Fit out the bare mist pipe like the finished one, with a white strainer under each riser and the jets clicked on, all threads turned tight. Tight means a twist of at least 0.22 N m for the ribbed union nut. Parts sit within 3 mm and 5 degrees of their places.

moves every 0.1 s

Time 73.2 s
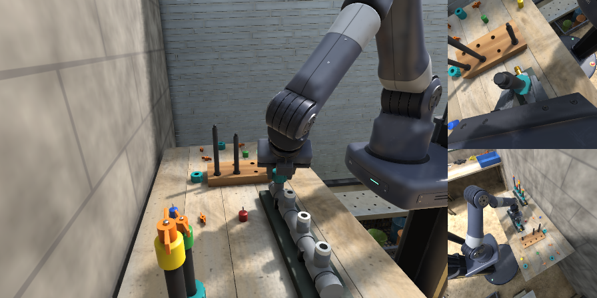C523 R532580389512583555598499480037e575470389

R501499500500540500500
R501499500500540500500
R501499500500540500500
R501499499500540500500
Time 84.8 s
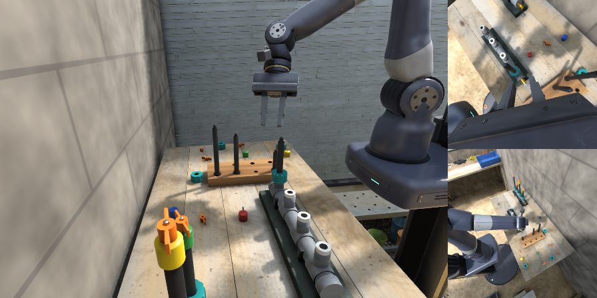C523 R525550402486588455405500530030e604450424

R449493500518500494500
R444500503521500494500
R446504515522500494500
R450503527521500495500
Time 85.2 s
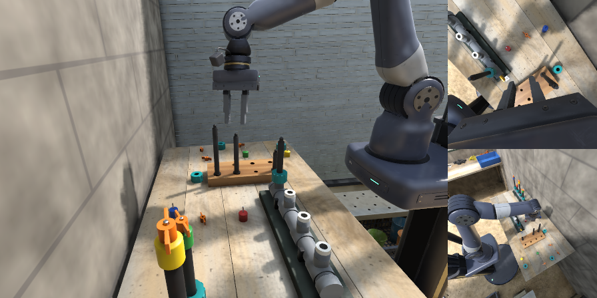C523 R502550407497599484404502530030e585457421

R460502532517500496500
R471501530512500497500
R483500523507500499500
R491500515503500500500
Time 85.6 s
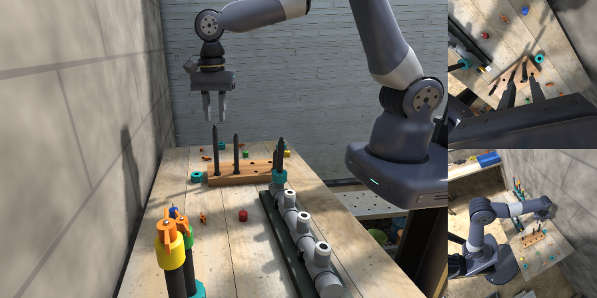C523 R491551418501600499405501530030e572465421

R497499507501500500500
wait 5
R501499500
hold
hold
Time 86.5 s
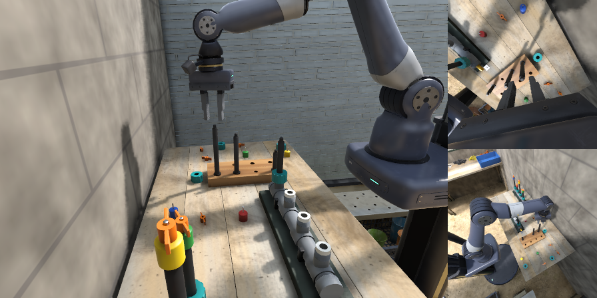C523 R491551419501600499405501530030e571465421

R502505500
R502512500
R502520500
R501525500
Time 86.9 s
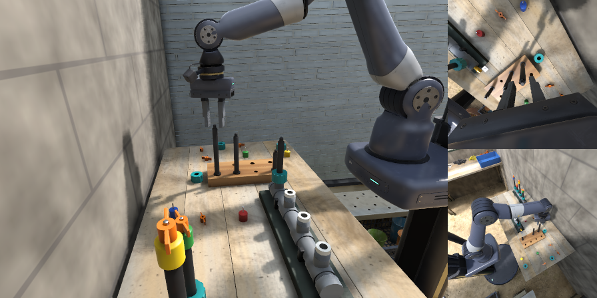C523 R491557419501600499405501530030e570466421

R501524500501501500500
R501518501
R501512501500500501500
R501508501
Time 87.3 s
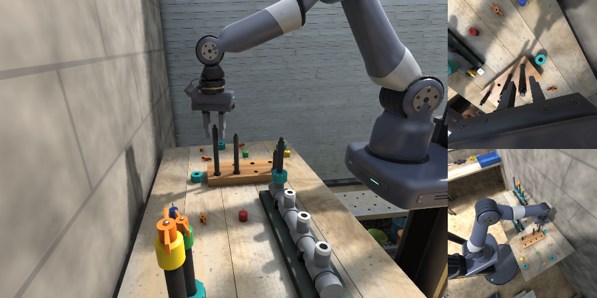C523 R491565419501600500405501530030e567468421

hold
hold
R501499500500500500478
hold
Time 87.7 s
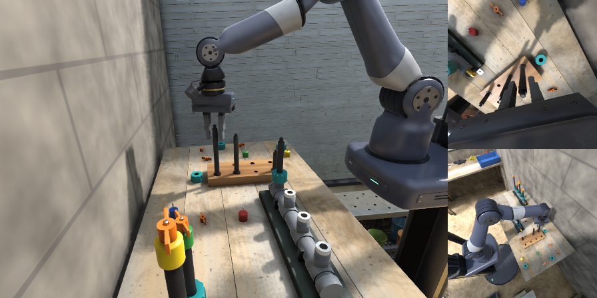C523 R491565419501600500405501530023e567468421

hold
hold
hold
hold
R501499500500500500494
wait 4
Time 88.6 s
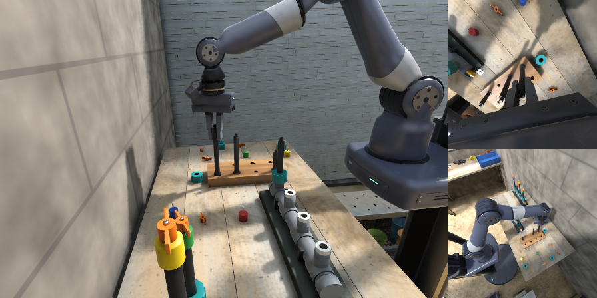C523 R491565419501600500405501530014e567468421

R501492501
R502482499
R508471493
R515465484
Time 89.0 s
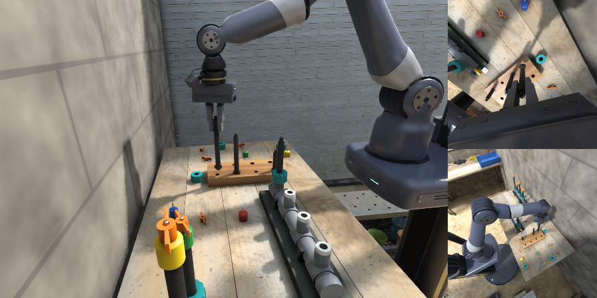C523 R493557417501600500405501530014e570466420

R526466472
R535471461
R540479456
R541485455
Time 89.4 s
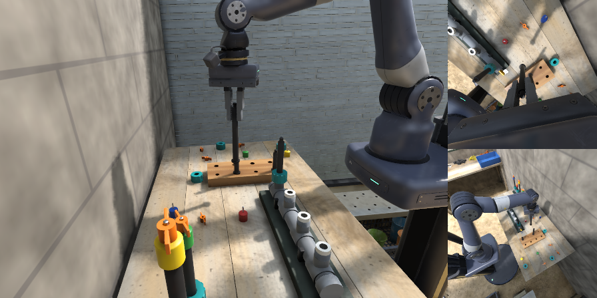C523 R507546399501600501405500530014e583458415

R542487454
R542488454
R541490455
R539493457
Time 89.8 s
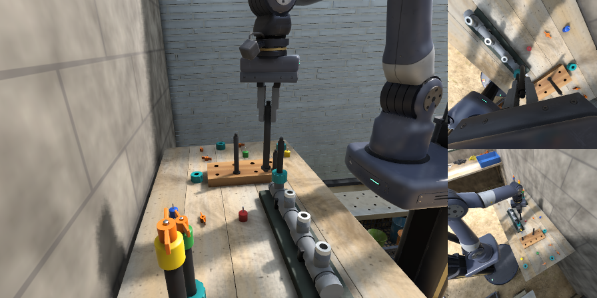C523 R524541378500600501405500530014e596453410

R534499463
R526507471
R516511483
R507511493
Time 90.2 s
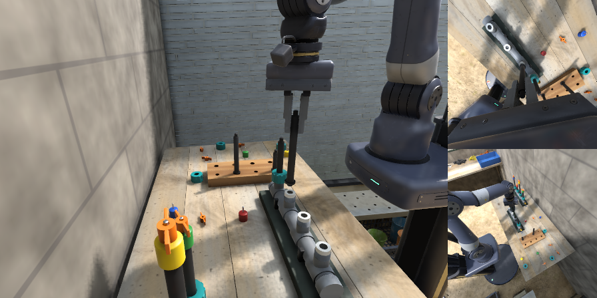C523 R533544367501600501405500530014e600452407

R502507499
hold
hold
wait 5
R500500502
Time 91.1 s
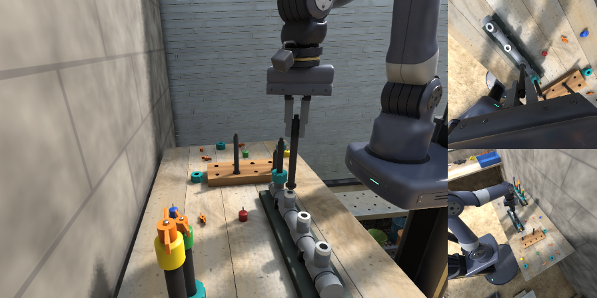C523 R533545367501600501405501530014e600452407

R500502502
R500504501
R500505501
R500505501
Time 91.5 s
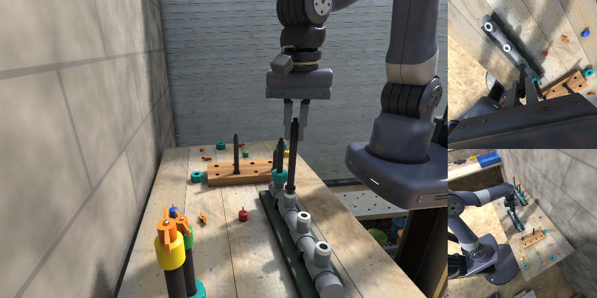C523 R533547367501600501405501530014e599452407

R500504501
R501504501
R501504501
R501503501
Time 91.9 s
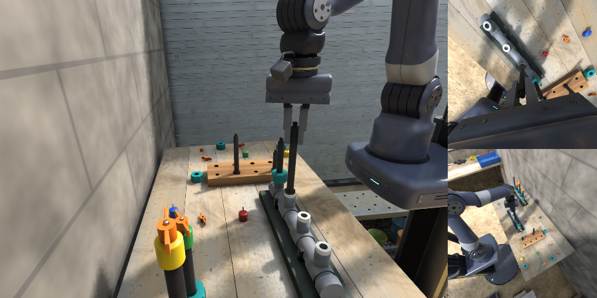C523 R533549367501600501405501530014e598453406

hold
hold
R500500501499501500516
hold
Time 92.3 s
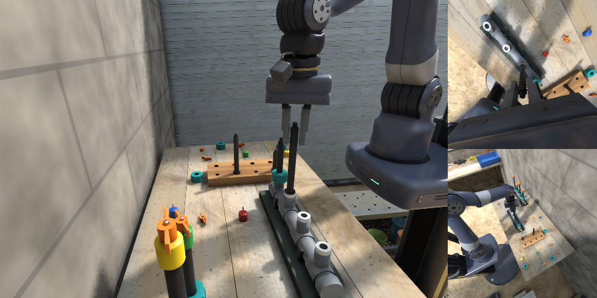C523 R533549367501600500405501531025e598453406

hold
hold
R501496501
R501489501
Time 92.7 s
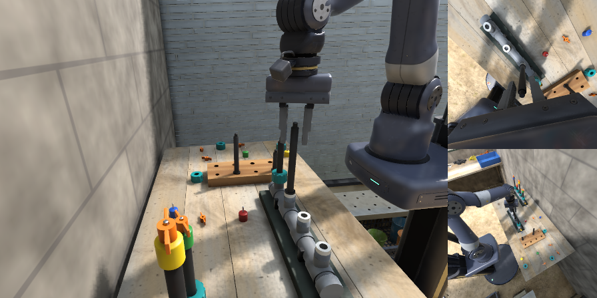C523 R533548368501600500405501531030e599453407

R500481501
R500475501
R501471503500498500522
R502468508499497501500
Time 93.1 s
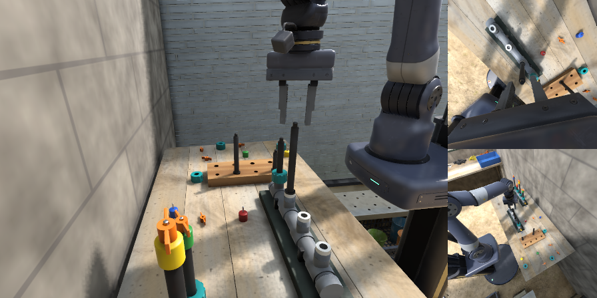C523 R533537368500600500404501529040e602451409

R502476520497495501500
R504493536495492501500
R505509547494489501500
R506520552492486501500
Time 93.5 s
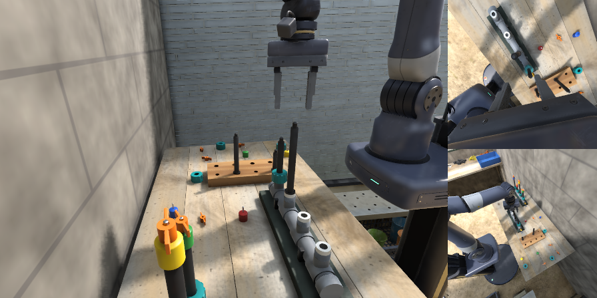C523 R535536384499600491401501516052e610449416

R507526552491484500500
R507529551490483500500
R507530551490482500500
R507529551490481499500
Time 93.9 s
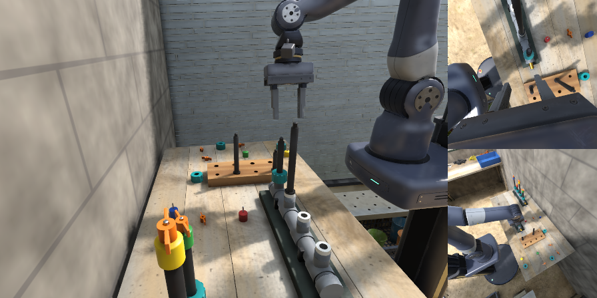C523 R539548406503597476400501491052e611448422

R508529551489480498500
R508529552489479497500
R508529552489478496500
R509529552490478495500
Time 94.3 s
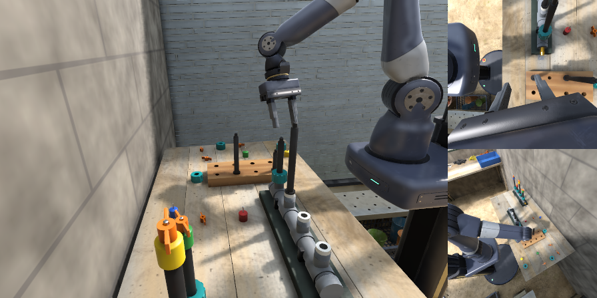C523 R543561428517591462408501461052e598452430

R509529552490479495500
R509529552491480494500
R509529553492481493500
R509529554493481493500
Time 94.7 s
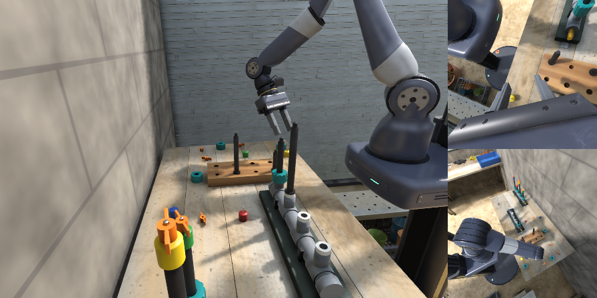C523 R548574450536582456422500437052e581462446

R509528553494483494500
R509528552495484494500
R508526548497487494500
R506522540498490495500
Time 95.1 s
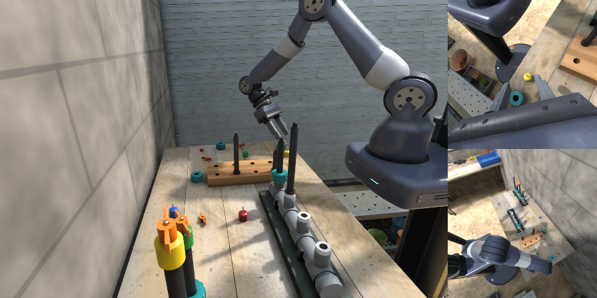C523 R553585471551575458437499423052e570476461

R504516531499493497500
R502510520500496499500
R501504510501498499500
R501501503
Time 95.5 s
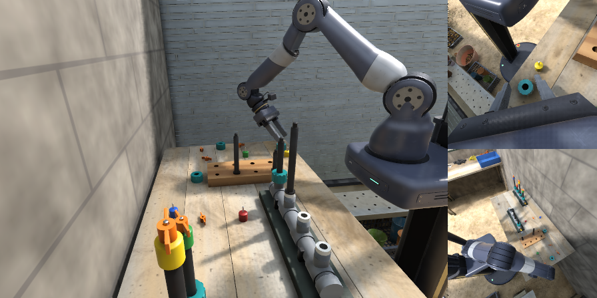C523 R554589479555573460441500420052e568483467

R500500500500499500500
hold
hold
R501506499
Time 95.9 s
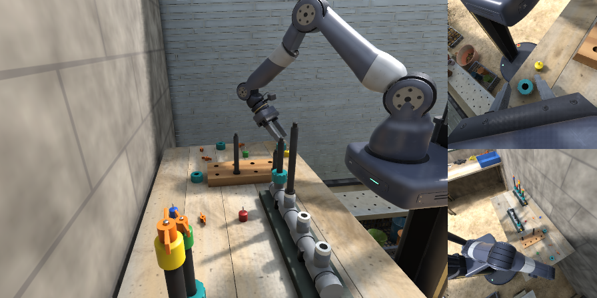C523 R554590479555573460441499419052e567484467

R501514499
R501519499501500500500
R500520499
R500515499
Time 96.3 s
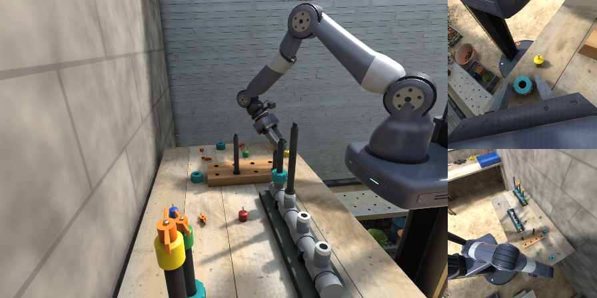C523 R554598478555574460441500419052e565488468

R501509500
R501504500500500501500
hold
hold
R501499500500500500476
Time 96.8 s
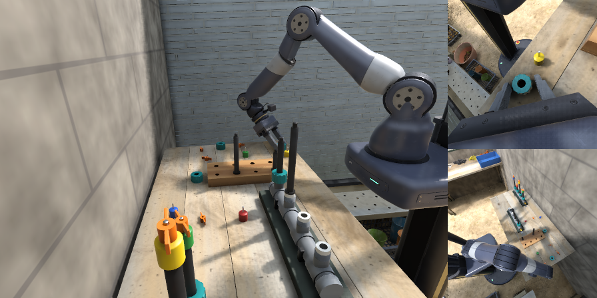C523 R554599478554574460441500419052e564489469

hold
hold
hold
hold
